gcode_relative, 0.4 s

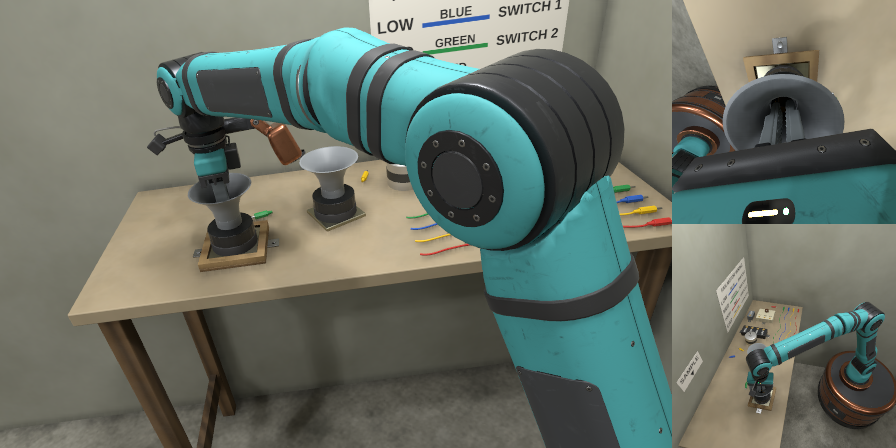R 780 358 92, 0 0 -100, 100 -3 0, 7. Camera 9 295 514, 83 -14 -55, -24 -96 -11

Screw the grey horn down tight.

G91 G1 X0.1 Y-0.2 Z0.5 A-0.2 B0.0 C48.1 S8.7
